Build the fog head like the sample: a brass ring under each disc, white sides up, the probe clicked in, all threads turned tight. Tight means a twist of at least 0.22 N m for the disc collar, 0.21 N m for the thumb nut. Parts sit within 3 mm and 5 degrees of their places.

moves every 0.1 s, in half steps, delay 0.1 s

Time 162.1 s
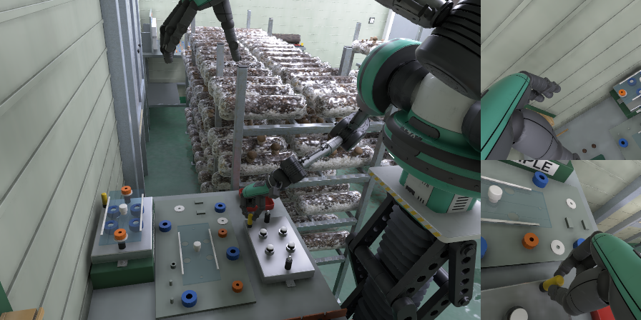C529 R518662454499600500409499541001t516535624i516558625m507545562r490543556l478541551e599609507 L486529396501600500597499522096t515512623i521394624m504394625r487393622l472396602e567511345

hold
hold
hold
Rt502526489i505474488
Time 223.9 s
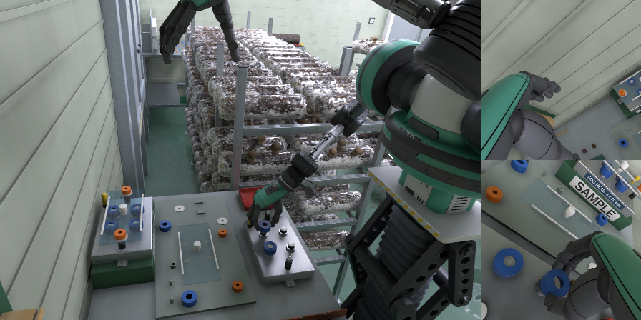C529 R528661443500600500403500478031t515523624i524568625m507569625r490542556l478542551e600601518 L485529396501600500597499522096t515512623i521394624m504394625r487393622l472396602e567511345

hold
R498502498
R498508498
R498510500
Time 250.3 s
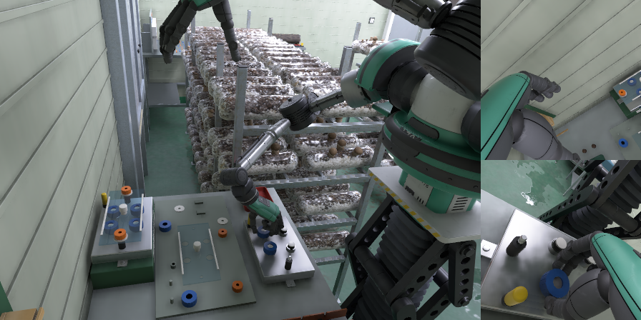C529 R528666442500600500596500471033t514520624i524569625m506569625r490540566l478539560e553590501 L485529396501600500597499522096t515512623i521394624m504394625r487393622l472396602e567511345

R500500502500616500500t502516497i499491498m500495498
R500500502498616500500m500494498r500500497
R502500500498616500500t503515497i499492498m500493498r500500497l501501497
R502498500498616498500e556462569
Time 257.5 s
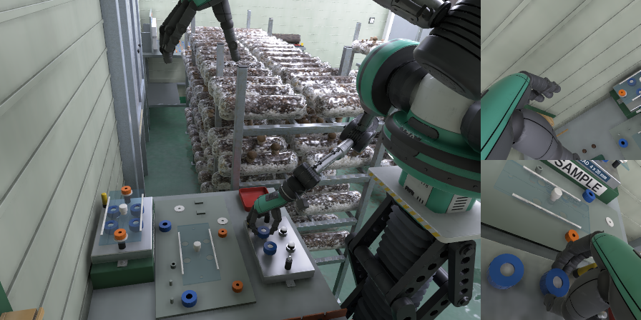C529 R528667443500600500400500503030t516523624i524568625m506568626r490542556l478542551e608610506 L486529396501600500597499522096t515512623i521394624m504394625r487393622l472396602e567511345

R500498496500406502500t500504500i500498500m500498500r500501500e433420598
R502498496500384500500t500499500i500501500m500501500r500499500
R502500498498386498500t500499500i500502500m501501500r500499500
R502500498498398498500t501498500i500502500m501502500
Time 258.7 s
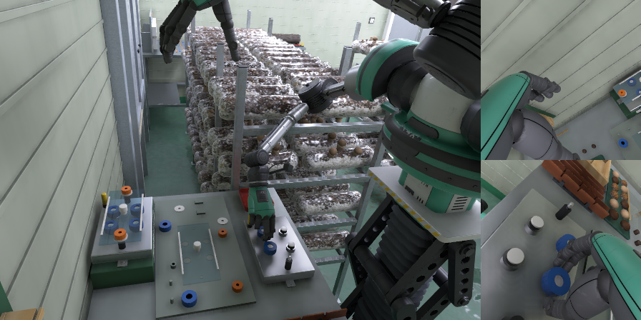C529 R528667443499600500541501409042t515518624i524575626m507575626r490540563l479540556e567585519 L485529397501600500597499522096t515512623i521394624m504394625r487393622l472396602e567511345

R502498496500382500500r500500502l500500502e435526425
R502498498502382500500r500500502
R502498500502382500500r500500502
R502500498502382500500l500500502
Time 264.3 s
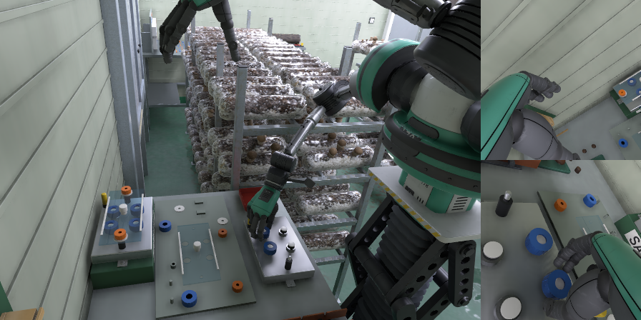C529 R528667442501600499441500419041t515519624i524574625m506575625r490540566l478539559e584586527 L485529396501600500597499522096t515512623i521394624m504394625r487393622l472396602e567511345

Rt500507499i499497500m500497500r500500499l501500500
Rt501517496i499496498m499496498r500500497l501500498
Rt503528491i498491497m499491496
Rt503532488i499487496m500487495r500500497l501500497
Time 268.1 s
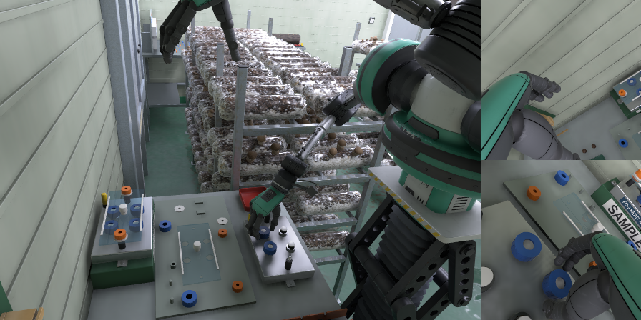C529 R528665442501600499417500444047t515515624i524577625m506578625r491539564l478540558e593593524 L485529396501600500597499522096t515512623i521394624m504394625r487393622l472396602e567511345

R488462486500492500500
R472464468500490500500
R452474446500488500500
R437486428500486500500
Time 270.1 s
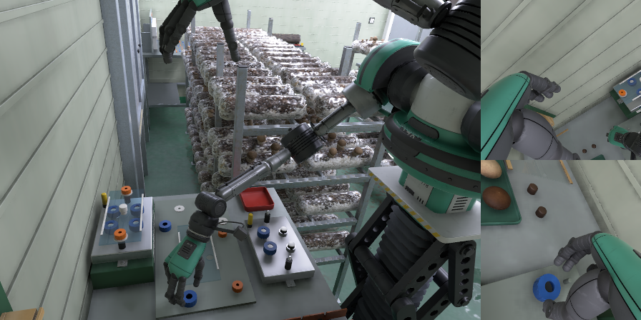C529 R479669386500600500446500416047t515516624i524578625m506578625r490540566l479539560e550599461 L485529396501600500597499522096t515512623i521394624m504394625r487393622l472396602e567511345

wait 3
R500500502
hold
hold
R500500500
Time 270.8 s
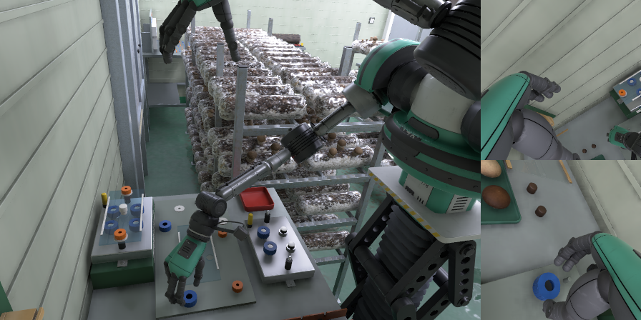C529 R479669386500600500446500416047t515516624i524578625m506578625r490540566l479539560e550599461 L485529396501600500597499522096t515512623i521394624m504394625r487393622l472396602e567511345

hold
R500504500
R502514500500498500500
R502524500
R502524500500498500500
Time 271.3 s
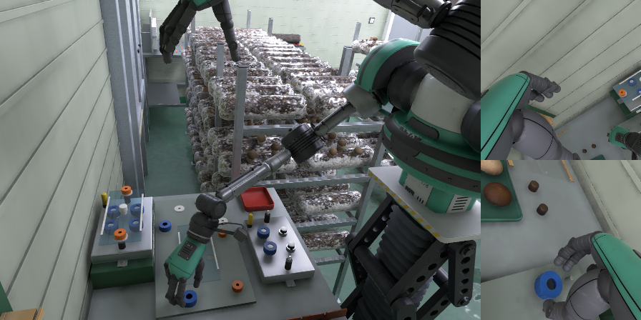C529 R479672386500600500447500415047t515516624i524578625m506578625r490540566l479539560e551599460 L485529396501600500597499522096t515512623i521394624m504394625r487393622l472396602e567511345

R502518500
R500510500
hold
hold
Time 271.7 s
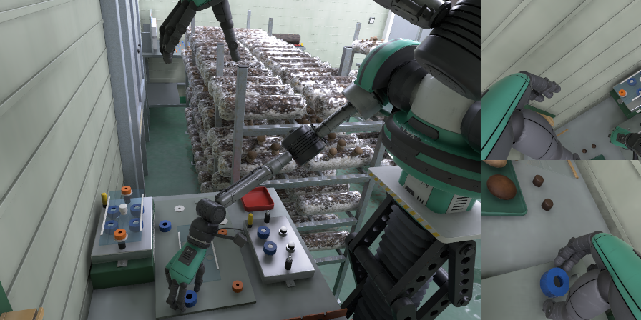C529 R479674386500600500447500415047t515516624i524578625m506578625r490540566l479539560e551599458 L485529396501600500597499522096t515512623i521394624m504394625r487393622l472396602e567511345

hold
hold
hold
R500498498
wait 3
Rt500505500i500496500m500496500
Rm500495500
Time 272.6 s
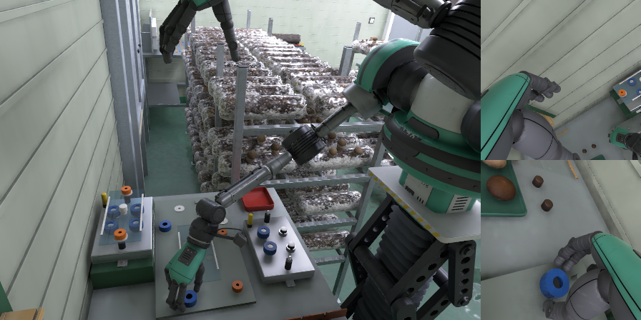C529 R479674386500600500447500415043t515518624i524576625m506576625r490540566l479539560e551599458 L485529396501600500597499522096t515512623i521394624m504394625r487393622l472396602e567511345

Rt500505500i500496500m500495500
Rt500504500i500496500m500495500
Rt500504500i500496500m500495500
Rt500504500m500495500
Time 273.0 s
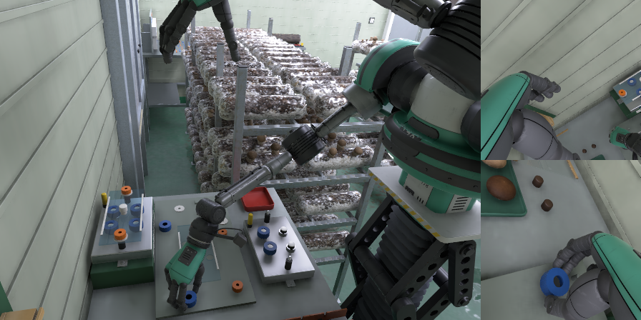C529 R479674386500600500447500415034t515522624i524571625m506571625r490540566l479539560e551599458 L485529396501600500597499522096t515512623i521394624m504394625r487393622l472396602e567511345

Rt500499500i500496500m500499500
Rt500502499i499500500
Rt501508499i499499500m500497499r500500499l500500499
Rt501515497i499497499m500494498r500500497l500500497
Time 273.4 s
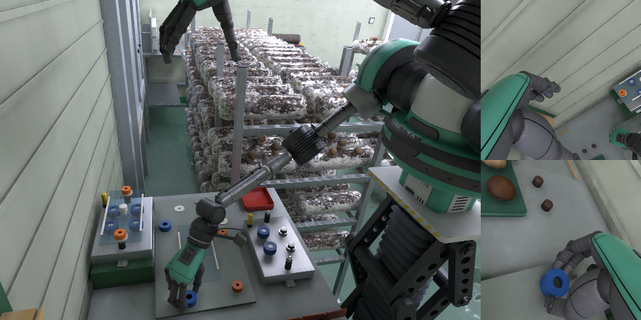C529 R479674386500600500447500415032t515523624i524571625m506570625r490540565l479539559e551599458 L485529396501600500597499522096t515512623i521394624m504394625r487393622l472396602e567511345

R502496500500498500500t501515497i499494499m500493498
R502488500500494500500i499493499m500492498r500500497
R507480505500490500500r500500497l501501498
R522474517500484500500m499492497l501501498
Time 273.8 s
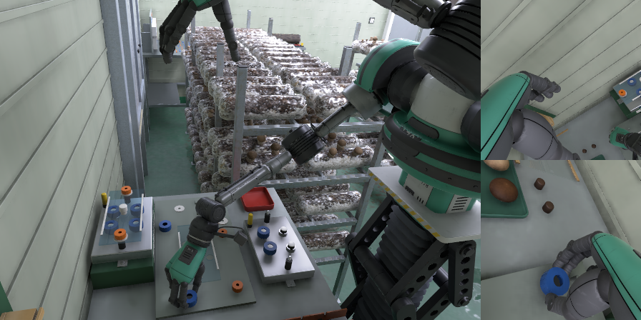C529 R479672386500600500450500413031t515524624i523570625m507569626r490540562l479540556e551599460 L485529396501600500597499522096t515512623i521394624m504394625r487393622l472396602e567511345

R543474530500476500500r500500497l501501498
R563474542500468500500r500501497l500500498
R576474550500462500500
R586476555500460500500m500493498r500501498l500500498
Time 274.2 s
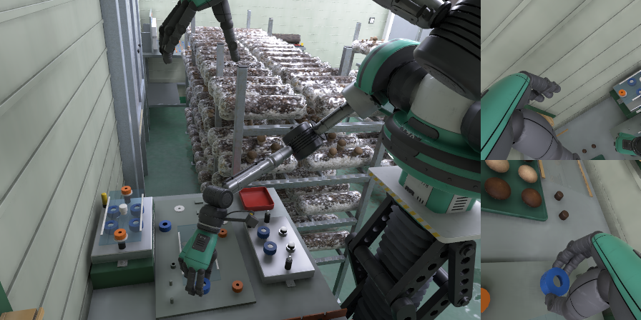C529 R491666394499600500470500405031t515524624i523570625m506569625r490540559l479540554e554603475 L485529396501600500597499522096t515512623i521394624m504394625r487393622l472396602e567511345

R590478556500460498500
R592480558500458498500
R592480558500458498500t500513497r500501499l500501499e524486580
R591482560500458498500
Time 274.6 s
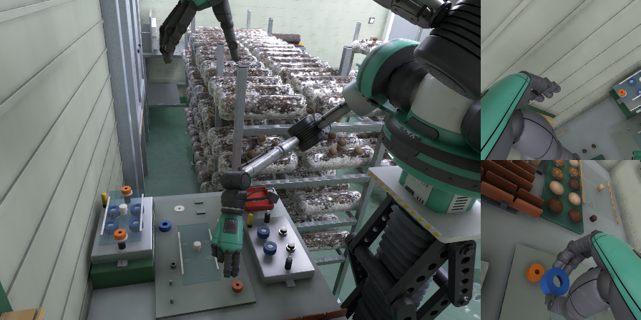C529 R509662405499600500498500400031t515524624i523570625m506569625r490541557l478541552e560602493 L485529396501600500597499522096t515512623i521394624m504394625r487393622l472396602e567511345

R591484560500458498500
R594488558500458498500i500493498r500501499l500501499
R594490558500458498500
R593492560500458496500
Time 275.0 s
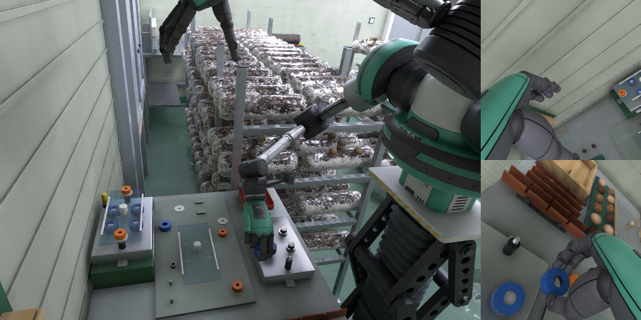C529 R531659419499600499531500405031t515524624i524570625m506569625r490542556l478542551e567598507 L485529396501600500597499522096t515512623i521394624m504394625r487393622l472396602e567511345

R588494557500460498500
R576500550500464498500
R560508540500470498500
R543516528500478498500
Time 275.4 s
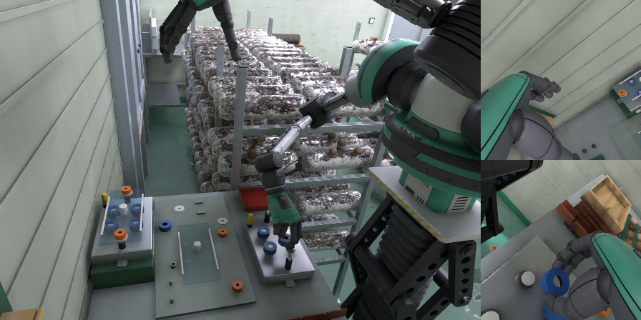C529 R545659428500600499553500415031t515524624i524570625m506569625r490542556l478542551e572593516 L486529396501600500597499522096t515512623i521394624m504394625r487393622l472396602e567511345

R526516515500484498500
hold
R502502502
hold
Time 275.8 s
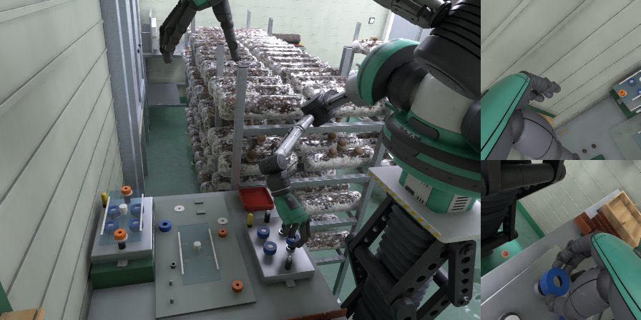C529 R548661430501600499557499418031t515524624i524570625m506569625r490542556l478542551e572592517 L485529396501600500597499522096t515512623i521394624m504394625r487393622l472396602e567511345

hold
R500502500
R498506500
R498508500
R500510498
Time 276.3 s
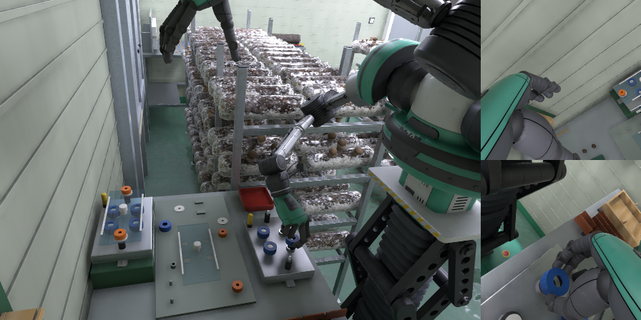C529 R548662430501600499557499418031t515524624i524570625m506569625r490542556l478542551e572593516 L485529396501600500597499522096t515512623i521394624m504394625r487393622l472396602e567511345

R500510498
R500510500
R500510500
R502512500
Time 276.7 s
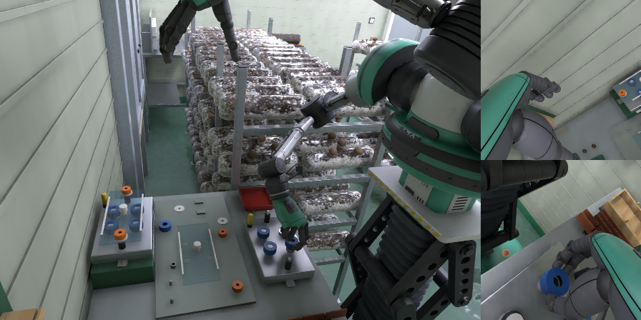C529 R548664430501600499557499418031t515524624i524570625m506569625r490542556l478542551e573594515 L485529396501600500597499522096t515512623i521394624m504394625r487393622l472396602e567511345

R500510500
R500506500
R500502500
R500504500
R500506500
R500498500
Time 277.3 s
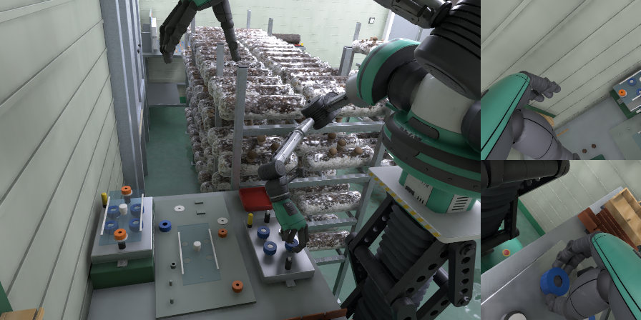C529 R548666430501600499557499418031t514524624i524570625m506569625r490542556l478542551e573594515 L486529396501600500597499522096t515512623i521394624m504394625r487393622l472396602e567511345

hold
R500500500
hold
hold
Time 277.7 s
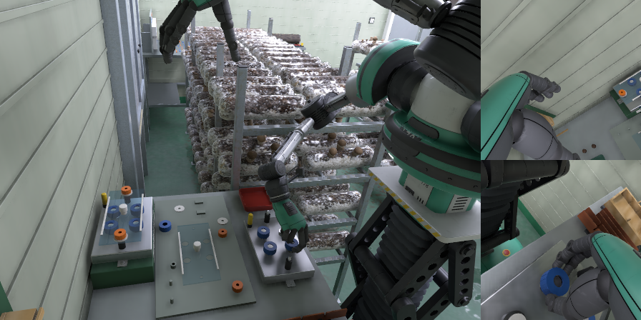C529 R548666430501600499557499418031t514524624i524570625m506569625r490542556l478542551e573594515 L485529396501600500597499522096t515512623i521394624m504394625r487393622l472396602e567511345

hold
R500500500502544500500
R500500500502588500500
R500500502500606500500
R500500502498602500500
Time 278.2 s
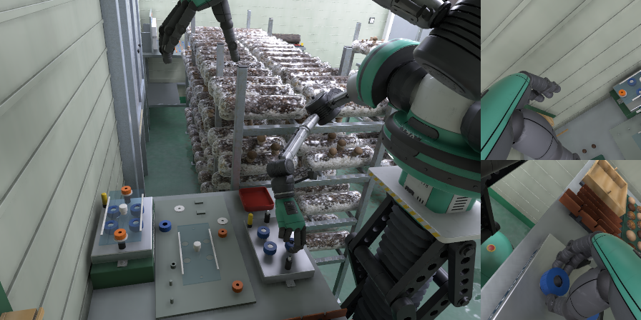C529 R548666430500600500503500400031t514524624i524570625m506569625r490542556l478542551e580590522 L486529396501600500597499522096t515512623i521394624m504394625r487393622l472396602e567511345

R500500500498600500500e570504521
R500500498500600500500
R498500498500602500500e625560471
R496498500500608500500
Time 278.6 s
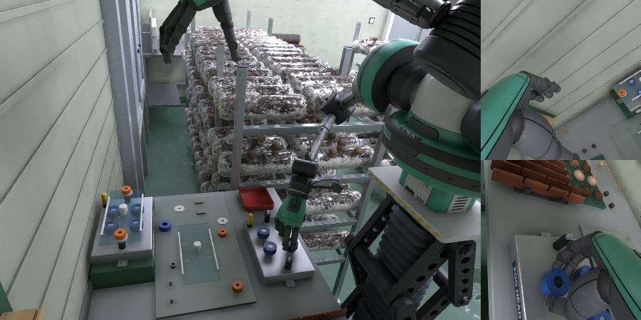C529 R548666430501600499445500417031t513522624i524568625m506568625r490542556l478542551e598596523 L485529396501600500597499522096t515512623i521394624m504394625r487393622l472396602e567511345

R496498501500612500500
R496500503502614502500
R496500503504612500500
R496500503504612499500e589540350
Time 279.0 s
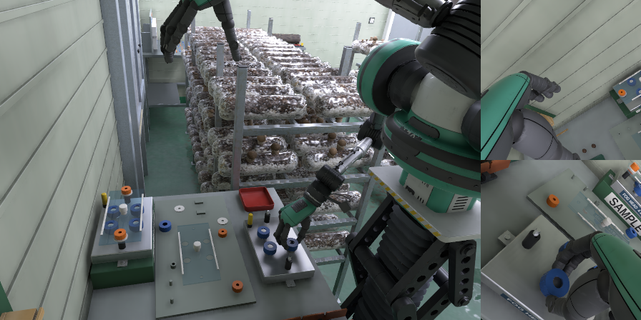C529 R548666430500600499400500491031t514522624i524568625m506568625r490542556l478542551e629609498 L486529396501600500597499522096t515512623i521394624m504394625r487393622l472396602e567511345

R496498503502584500500e535526402
R496498503502542502500
hold
Rt502516497i499497500m500496499r499501500
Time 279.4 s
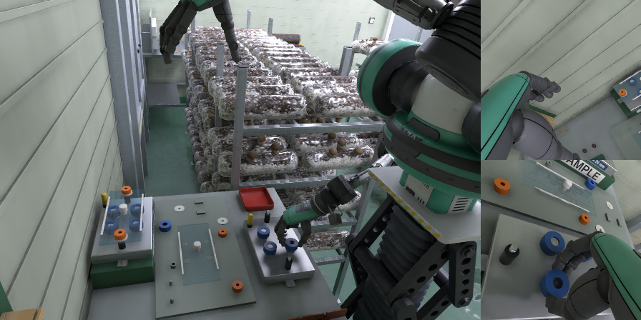C529 R548666430499600499402499519031t514522624i524568625m506567625r490542556l478542551e634612485 L486529396501600500597499522096t515512623i521394624m504394625r487393622l472396602e567511345

R500500500500500500500
R500500500
hold
hold
R498500502
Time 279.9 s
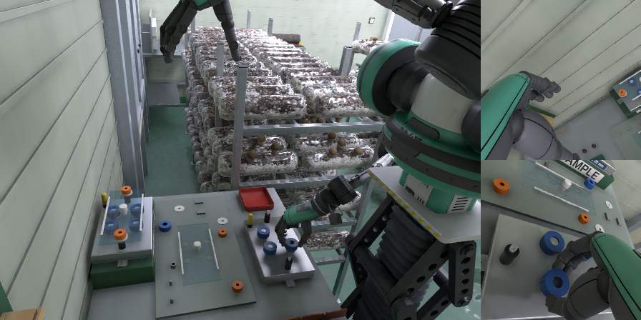C529 R548666430499600499402499519031t514523624i524569625m506568625r489543556l478542551e635612486 L486529396501600500597499522096t515512623i521394624m504394625r487393622l472396602e567511345

R500500500500500500500
hold
Rt502515497i499495499m500494498
hold
R500500500500500500500
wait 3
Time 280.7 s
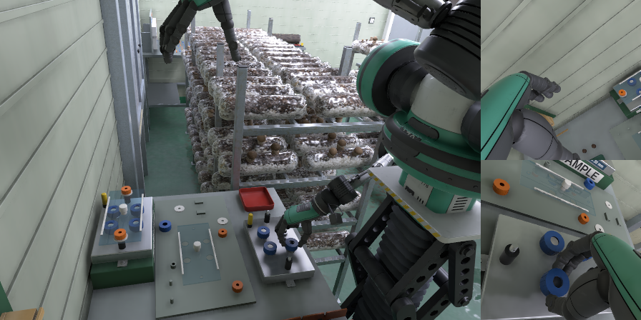C529 R549666430499600499402499519031t514523624i523569625m506568625r489543556l478542551e635612486 L486529396501600500597499522096t515512623i521394624m504394625r487393622l472396602e567511345

R496500500502454498500t502511498i500496499m500495499
R494500501504408499500t501504500i500499500m500498500
R494498501502384500500t500499500i500501500m500501500e388456657
R496500498498382502500t499499500i500502500m500502500
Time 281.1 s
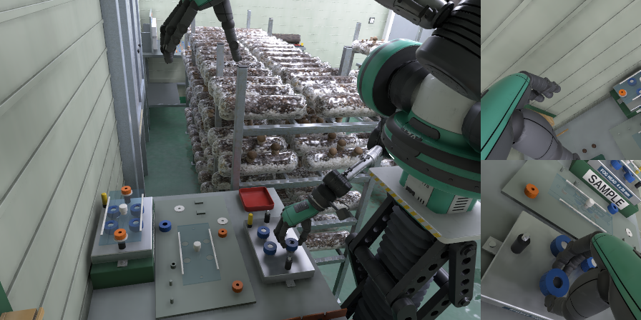C529 R548666430500600501409500458033t515521625i524570625m506568626r489543556l478542551e622608505 L486529396501600500597499522096t515512623i521394624m504394625r487393622l472396602e567511345

R500500496498382500500t499499500i500502500m500503500
R502500498500384500500t499499500i500503500m500503500
R500498502500390500500t499497499i500504500m500504500
R498498504498398500500t499497499
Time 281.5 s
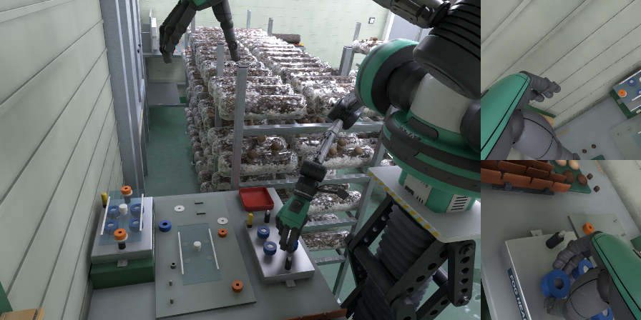C529 R548666430499600501468501405040t514518624i524574625m506573626r489543556l478542551e591592524 L485529396501600500597499522096t515512623i521394624m504394625r487393622l472396602e567511345

R498500504498402500500t500499500m500503500r500498503l501498502
R500498502498402500500r500499503l500499503e437498476
R502498500498396498500r500498506l501498506
R502498498498390498500t501501500r500500504l500499503
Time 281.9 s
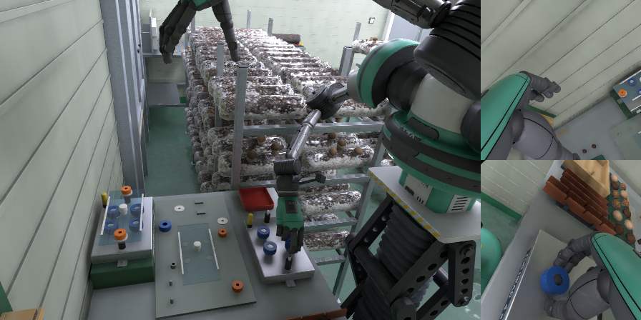C529 R548666430500600500528501404042t514518625i524575625m506575626r490541560l478541554e576589521 L485529396501600500597499522096t515512623i521394624m504394625r487393622l472396602e567511345

R500498496498384500500
R502498496500382500500r500500502l500500502
R502498498500382500500r500500502
R500498500502382500500r500500502
